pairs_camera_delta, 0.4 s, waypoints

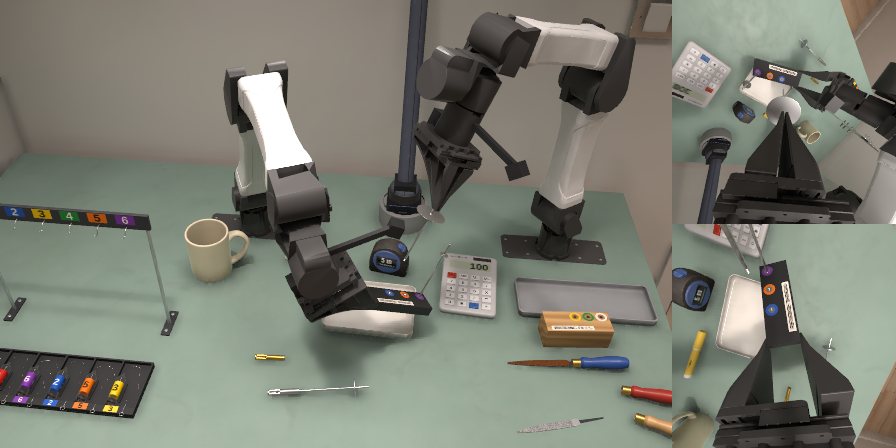R 50 113 1068, 37 65 66, 34 57 -75, 39. L 154 -31 1009, -38 81 45, -84 -10 -53, 2. Camera 891, 0 -77 -64

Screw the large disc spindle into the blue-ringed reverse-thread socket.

R: position x=+0 y=+0 z=+0 rotation rx=+0.0 ry=+0.0 rz=-0.1 grip=-10 | L: position x=-17 y=+11 z=+28 rotation rx=-7.9 ry=+11.9 rz=+5.2 grip=-2
